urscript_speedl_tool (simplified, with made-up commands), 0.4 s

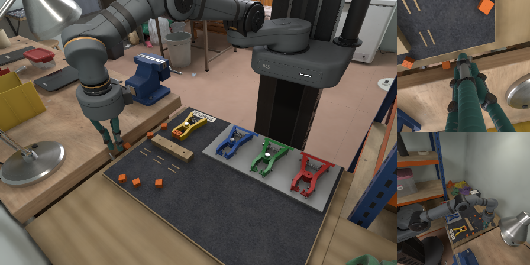R -271 464 507, -10 99 9, -14 7 -99, 15. Base. Camera 529, -4 65 76, 100 7 0

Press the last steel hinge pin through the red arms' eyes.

speedl(in_tool([-0.044, 0.002, 0.022, 0.03, -0.08, -0.01]), a=5)
rq_move(225)
set_base([0.000, 0.000, 0.000])
